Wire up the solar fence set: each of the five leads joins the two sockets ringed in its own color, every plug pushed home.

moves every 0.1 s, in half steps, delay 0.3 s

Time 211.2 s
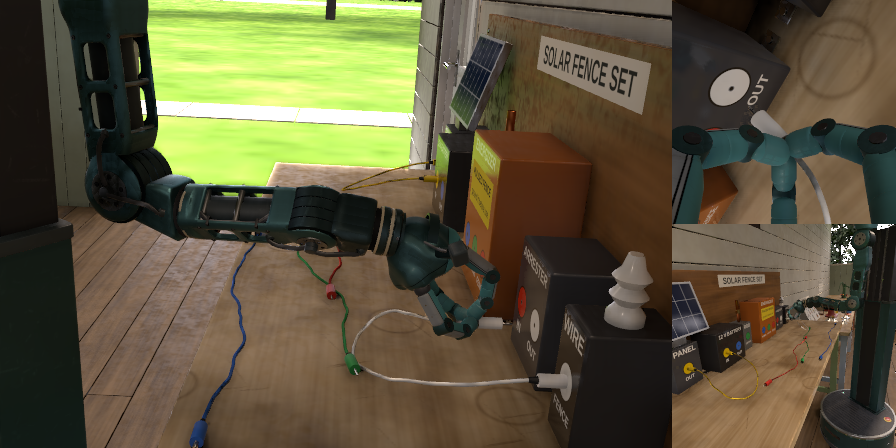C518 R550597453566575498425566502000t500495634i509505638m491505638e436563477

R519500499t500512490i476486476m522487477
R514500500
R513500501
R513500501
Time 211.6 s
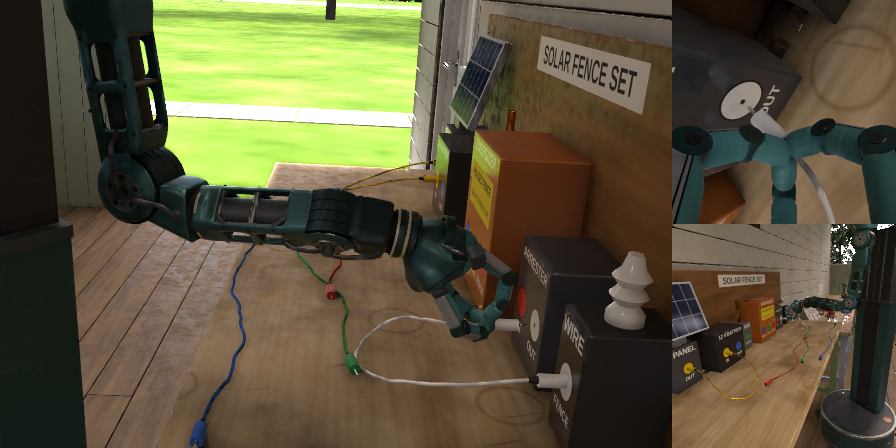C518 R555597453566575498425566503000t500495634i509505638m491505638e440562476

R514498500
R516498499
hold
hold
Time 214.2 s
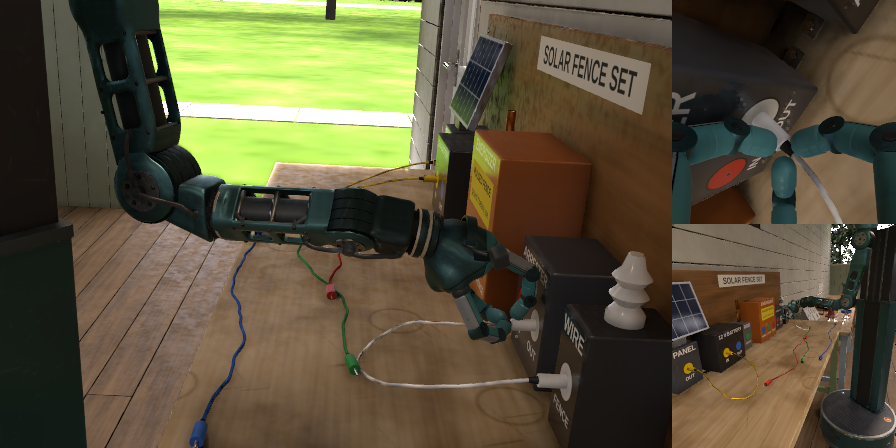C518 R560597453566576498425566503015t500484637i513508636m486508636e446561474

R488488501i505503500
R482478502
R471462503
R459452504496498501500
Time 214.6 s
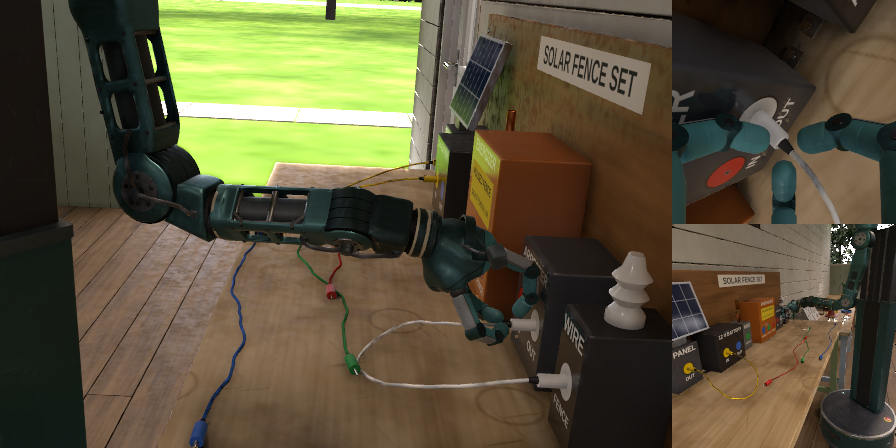C518 R559596453566576498425566503026t500478637i518511637m482510636e445562474

R455452509483496500500
R454462514473496499500
R462478519467496501500
R469488519463494503500
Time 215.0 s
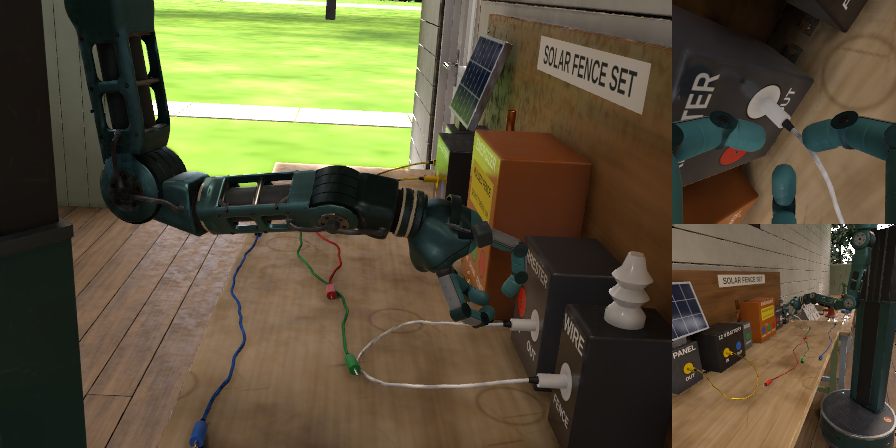C518 R552588453566575497425566500031t500476637i520512637m480512636e437563477

R471496517463492506500
R471498517465492509500
R468500517466490511500
R468502517467490512500
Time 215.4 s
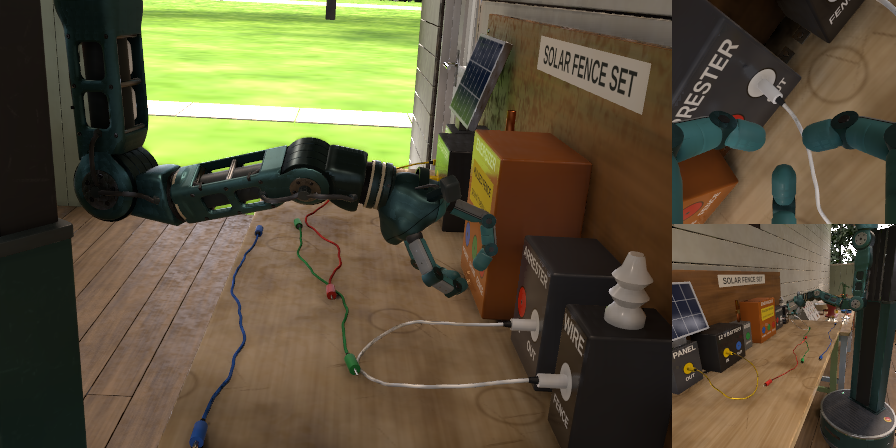C518 R545583456565574483424563484031t500476637i520512637m480512636e431563479

R465506516467490515500
R465506516468490517500
R465506516470492520500
R465508516472492523500
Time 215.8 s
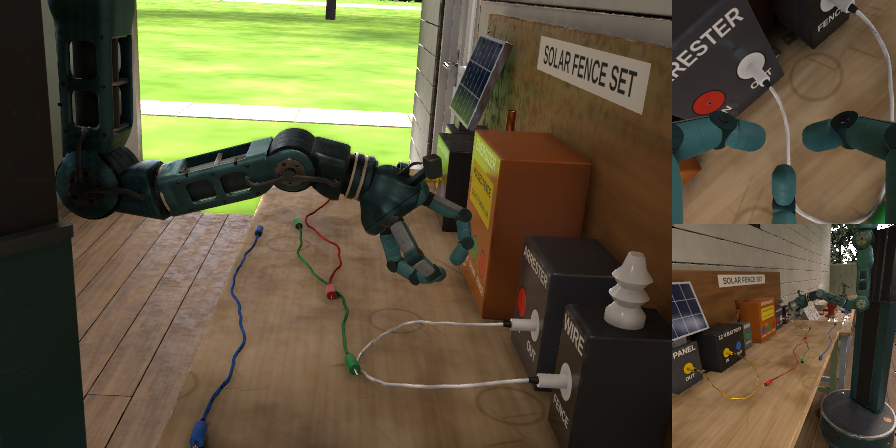C518 R538583459562572468422551464031t500476637i520512637m480512636e424563480

R464510517474492525500
R462512519475492527500
R460512520477492527500
R457514522480492531500
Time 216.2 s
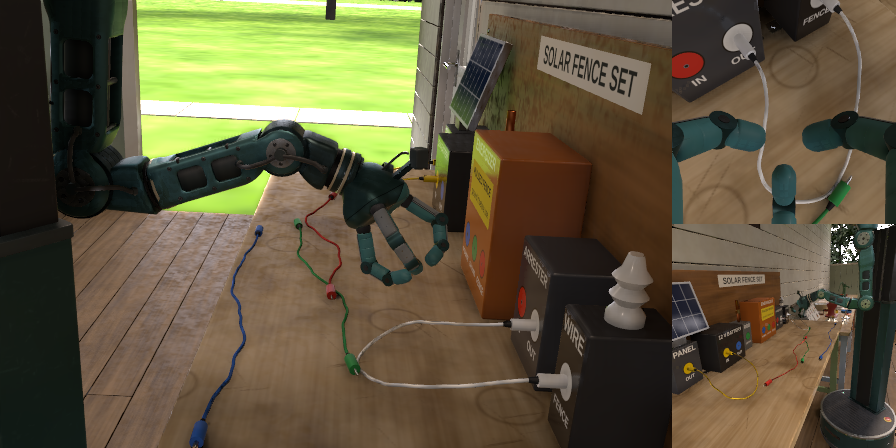C518 R531585462554572456419530450031t500476637i520512637m480512636e421562479

R456516525484492533500
R456516525486494533500
R455516526490496536500
R456520525493496536500
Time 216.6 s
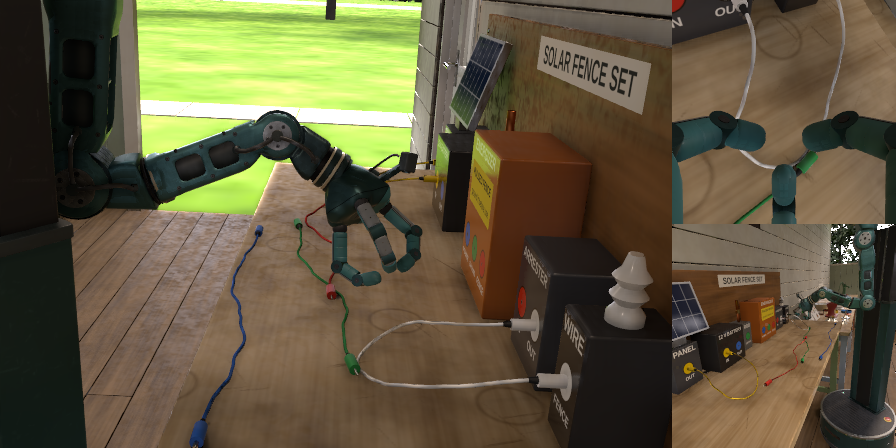C518 R522587466542573446419504442031t500476637i520512637m480512636e420562477

R467530512497496531500
R479540497500498524500
R490542485500500514500
R498534479
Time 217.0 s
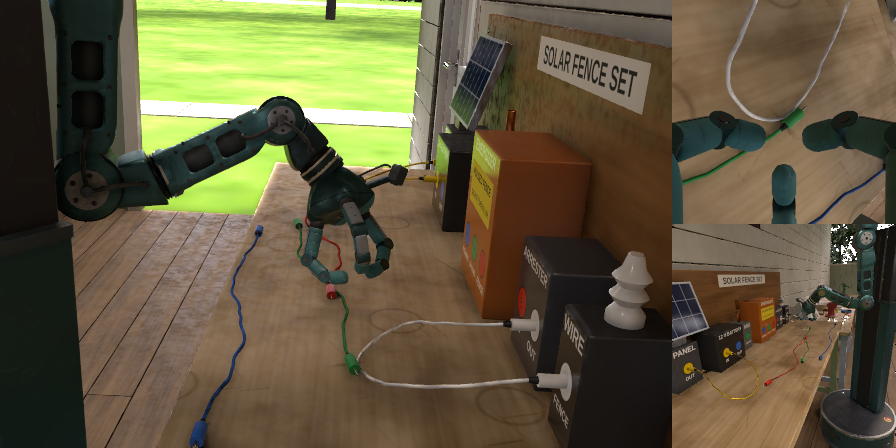C518 R512591471526577441424479439031t500476637i520512637m480512636e423563477

R501520487501500502500
R499506496
hold
hold
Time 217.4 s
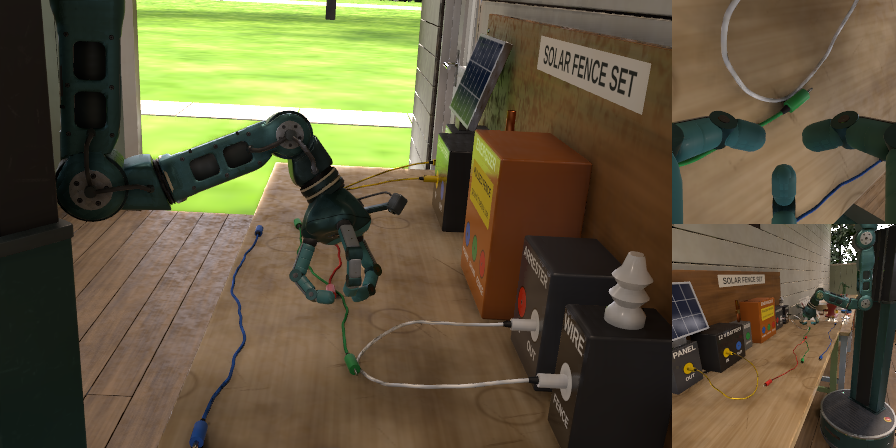C518 R509599469517579441427469439031t500476637i520512637m480512636e423563477

R501518494500504500500
R502536489500510500500
R503546483498512501500
R502546482498510501500
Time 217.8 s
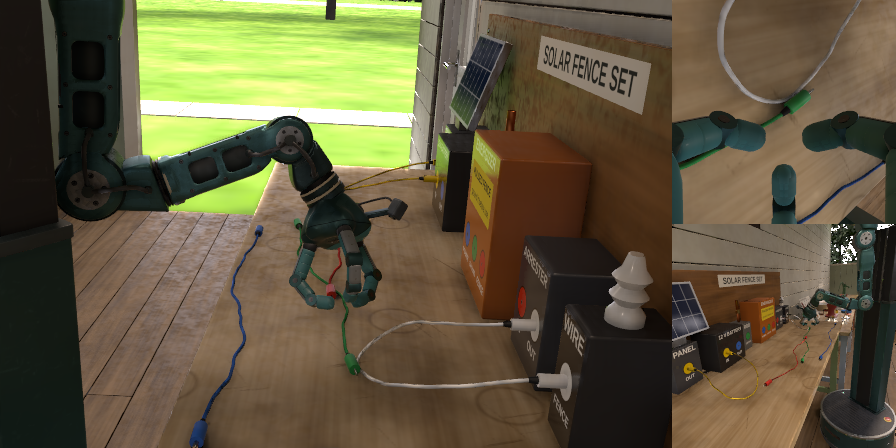C518 R509600469517579441427470439031t500476637i520512637m480512636e423563477

R500538483500506500500
R501524487
R500516493
R501512497
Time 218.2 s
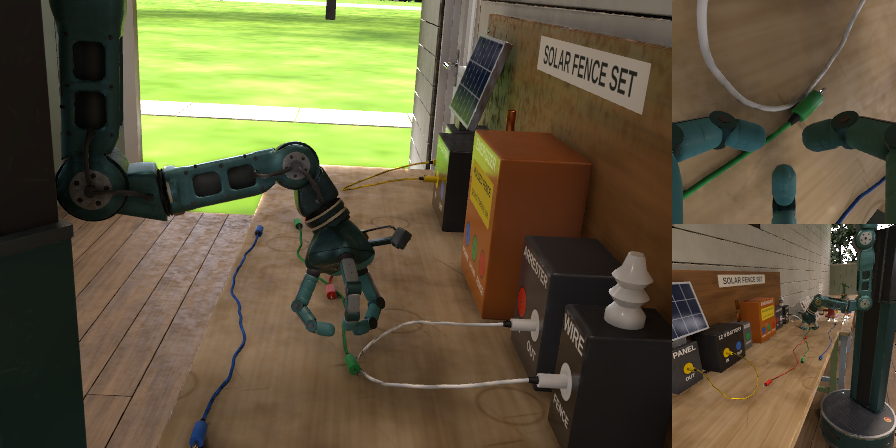C518 R509610465511579439423468445031t500476637i520512637m480512636e424563478

R503506491
R504502481
R505502475500502500500
R504502473
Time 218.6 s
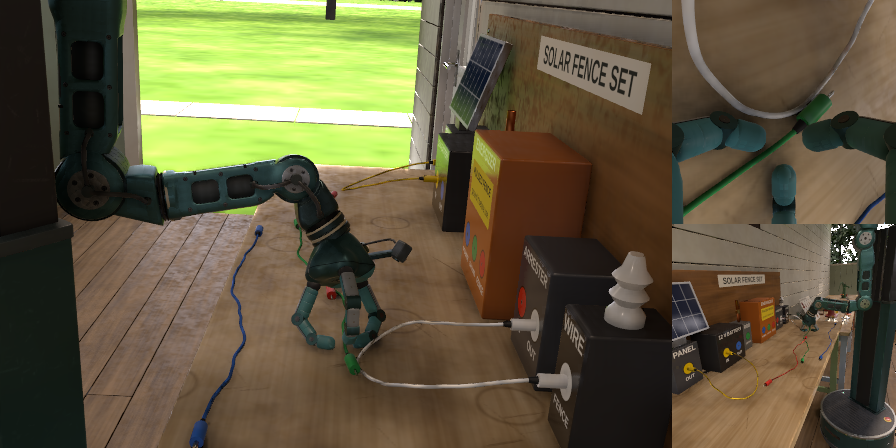C518 R509613464512579440423469445030t500477637i520512637m480512636e424563478

R504502473
R505502475t500504500i497498500m502499500
R503506483t500506500i495497500m504498500
R503510493
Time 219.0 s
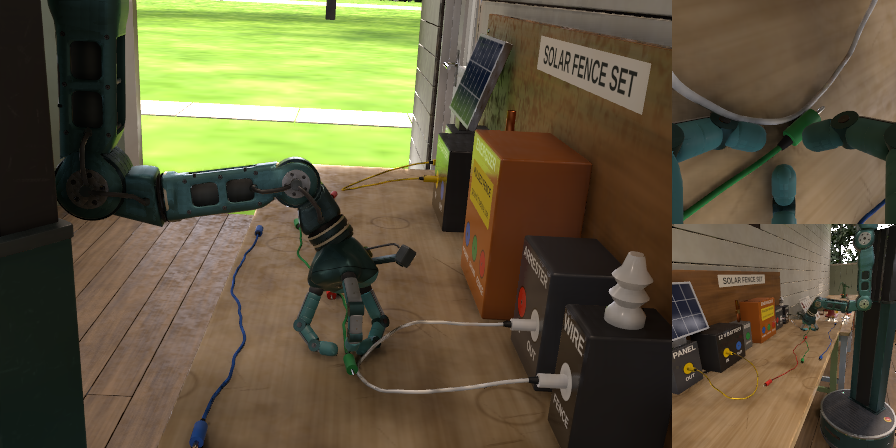C518 R510613459511579440422469445030t500477637i520512637m480512636e424563478

R501510497t500504500i495497500m504498501
R499510498t500503500i495497500m503498501
Rt500503500i495497500m503498501
Rt500504500i495497499m504498500
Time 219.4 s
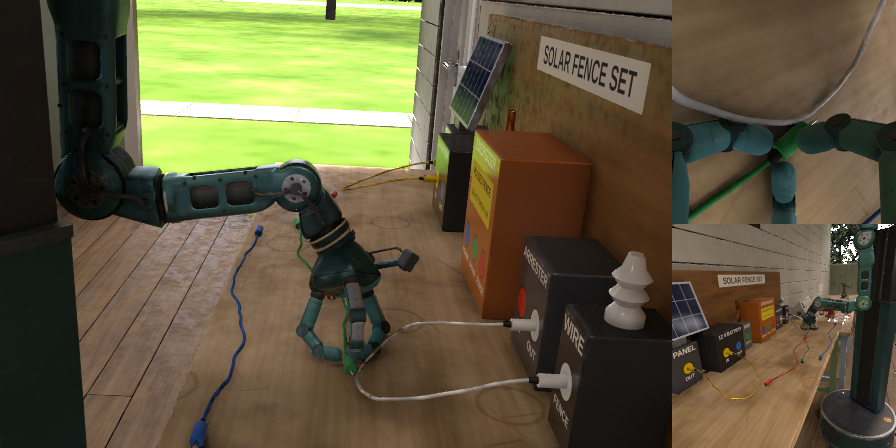C518 R511613456511579440422469445021t500482636i516509637m483510636e425563479

Rt500504500i499500499m501499500
R503508498t500504500m499500500
Rt500504500
Rt500502498i496498498m504498498
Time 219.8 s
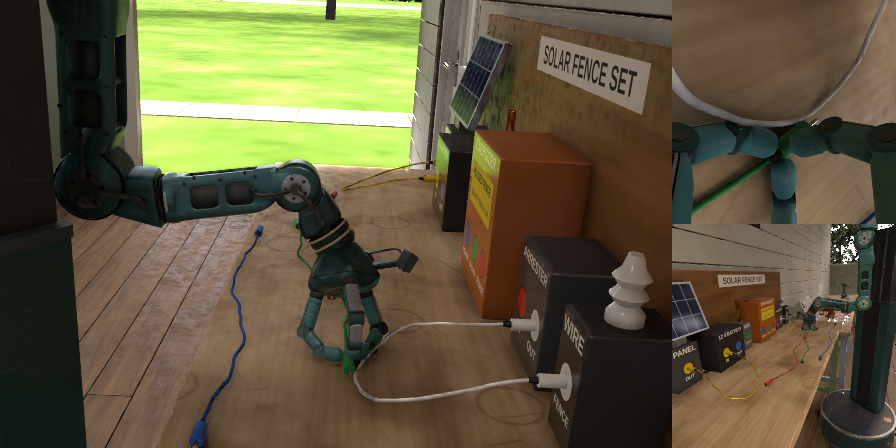C518 R510613456511579440422469445013t500486636i512507636m486508636e425563479

Rt500502498i495497498m505497498
Ri495497498
R503504498
R503500498
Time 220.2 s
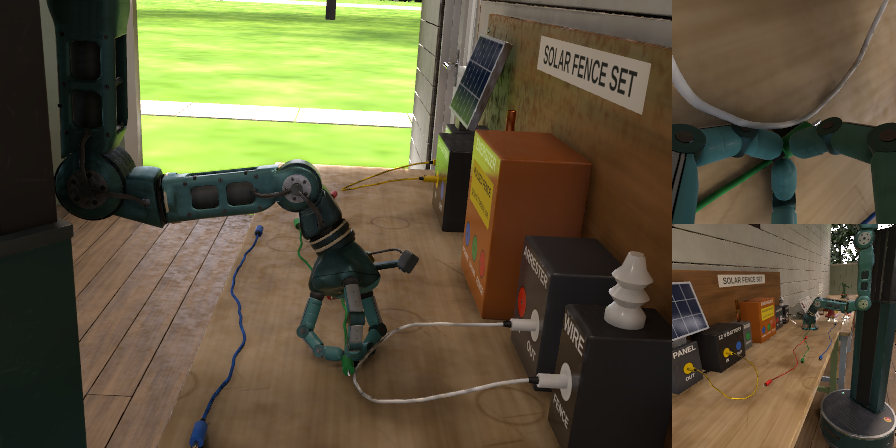C518 R510613456510579440422469445010t500490636i511507635m486508635e425563479

R503492498
R502482499
R500470500t500503498i498499499m505497498
R498464501t500504498i498499499m505497497
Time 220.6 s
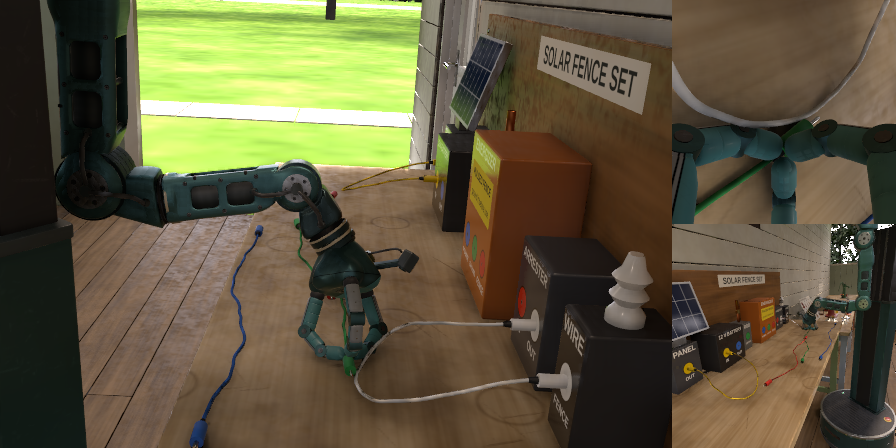C518 R511613456511579440422469445007t500489636i508505634m487507635e425563479

R500462500t500504497i497498498m506496496
R502466499t500505497i497498498m507496496
R502480499t500506496i496498498m508495495
hold
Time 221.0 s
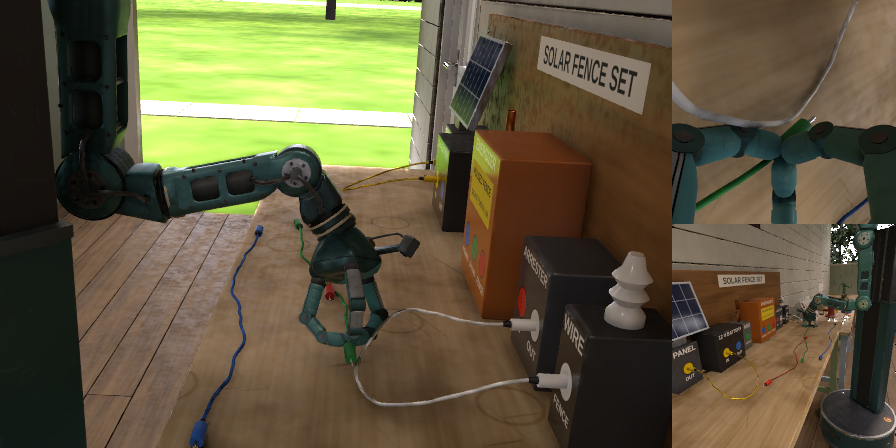C518 R510607456511579440422469445005t500489636i506504633m488507636e425563479

Rt500507496i496497497m509495494
Rt500508495i495497496m510494493
hold
R501498502500498500500
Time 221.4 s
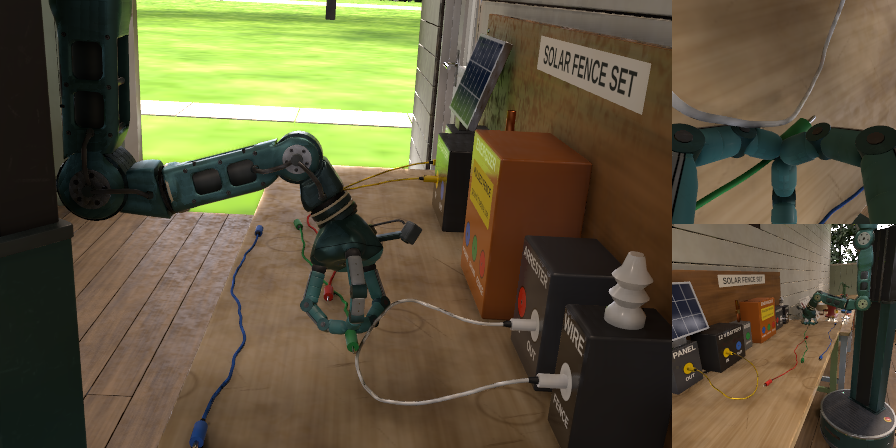C518 R511603456511579440422469445004t500489636i505503633m488507636e425563479

R508492509497494499500
R515486519494488499500
R526480531491480497500
R532474541489474498500
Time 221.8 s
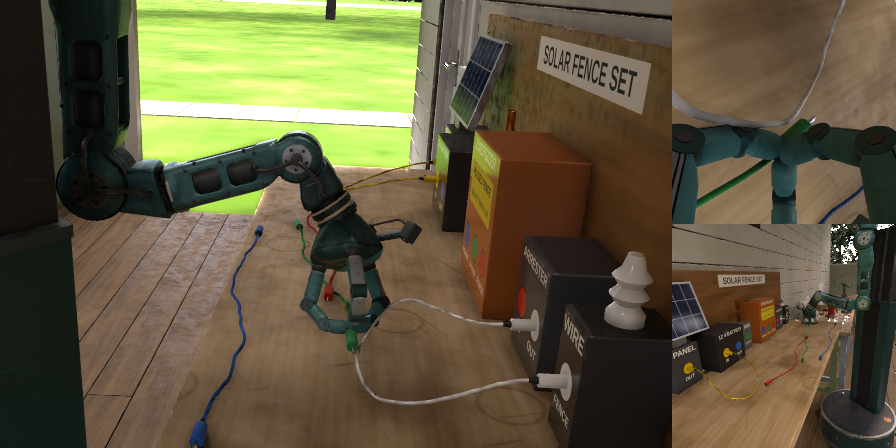C518 R511603456512579439423469445004t500490637i505503633m488507636e425563479

R539472551491468497500
R543472556491464497500t500509494i494496495m512493492
R545476559492462496500m511494492
R543480560497464495500m512493492
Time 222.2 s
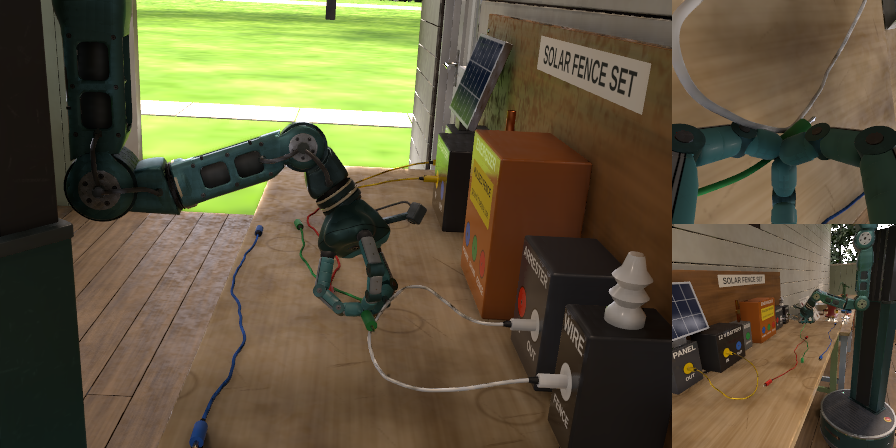C518 R517598463523574437431466436004t500490637i505503633m488507636e427563478

R540484560499464496500t500509494
R539486558501462497500t500511492i491495492m513493490
R536488557501462497500t500513491i489494491m515491488
R535490559502462499500
